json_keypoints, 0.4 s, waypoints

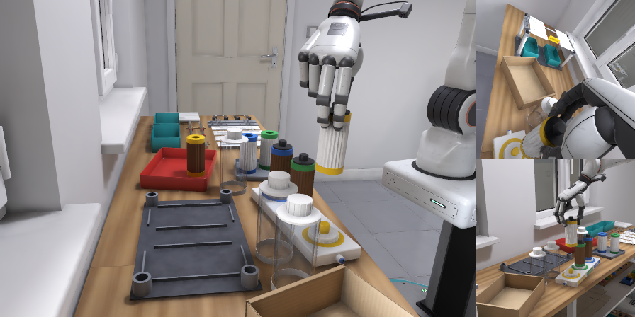R 533 113 307, -1 -2 -100, 72 69 -2, 48, tips 21 32 176, 34 101 178, 8 101 178, -14 60 80, -31 60 72. Base. Camera 1004 760 484, -35 -87 -33, -93 37 3
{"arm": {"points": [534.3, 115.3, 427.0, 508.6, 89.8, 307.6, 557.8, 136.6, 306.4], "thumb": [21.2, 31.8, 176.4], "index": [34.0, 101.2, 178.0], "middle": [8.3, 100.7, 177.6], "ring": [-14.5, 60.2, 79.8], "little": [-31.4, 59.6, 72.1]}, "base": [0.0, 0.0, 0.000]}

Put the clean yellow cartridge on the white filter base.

{"arm": {"points": [534.3, 117.0, 336.1, 514.6, 98.4, 216.2, 553.2, 135.4, 216.0], "thumb": [24.2, 62.1, 168.2], "index": [31.7, 83.8, 174.1], "middle": [7.9, 86.4, 173.5], "ring": [-14.8, 60.5, 79.6], "little": [-30.8, 59.6, 71.9]}, "base": [0.0, -0.1, 0.000]}
